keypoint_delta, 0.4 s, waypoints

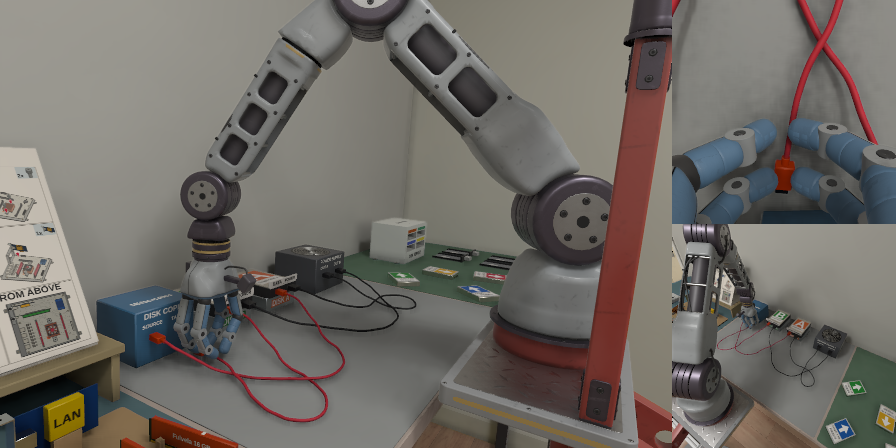R -189 323 715, 1 100 0, -52 0 -86, 7, tips 18 -12 146, 18 11 145, -18 12 145, -18 -12 145. Base. Camera 346, 1 15 99, 100 -6 0

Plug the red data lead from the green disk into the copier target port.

R500510500509499515491499485t500492500i500510502m500508502r500492502
